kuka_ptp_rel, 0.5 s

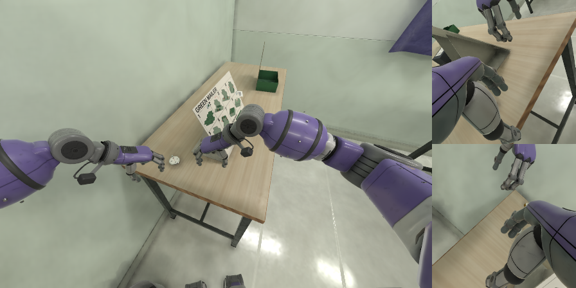R joints 61 41 -63 111 72 -63 -13, 395 -37 144, 0 0 -100, 30 95 0, 72, tips 15 3 124, 23 90 126, 6 91 125, -10 40 66. L joints 64 67 -72 115 85 -48 -20, 385 182 139, 0 0 -100, -47 88 0, 64, tips 15 -7 124, 24 -86 125, 7 -86 125, -10 -40 66. Torso joints 536. Base. Camera 88 -10 571, 68 -9 -73, -13 -99 0

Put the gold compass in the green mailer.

R: PTP_REL {A1 0.05, A2 -0.13, A3 -0.03, A4 -0.17, A5 0.01, A6 -0.03, A7 -0.03}
R: GRIP(72.6)
L: PTP_REL {A1 0.11, A2 -2.10, A3 0.40, A4 -5.02, A5 -4.61, A6 0.76, A7 5.98}
L: GRIP(63.8)
SET_base({forward -0.2, left -0.5, turn_left 0.05})
